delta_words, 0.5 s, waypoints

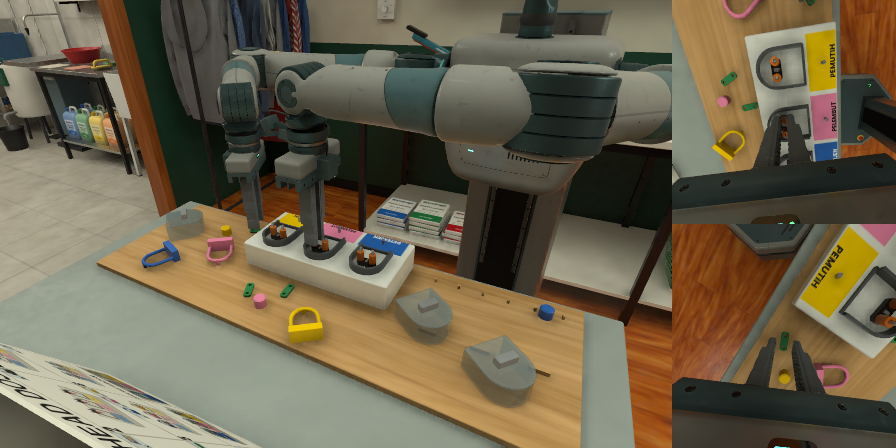R -192 432 772, 0 100 0, -7 0 -100, 28. L -50 379 613, 0 100 0, 48 0 88, 11. Camera 1327, -1 50 86, 100 3 0

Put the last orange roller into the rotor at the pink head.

R right 1 down 10 L down 3 near 1 open 15
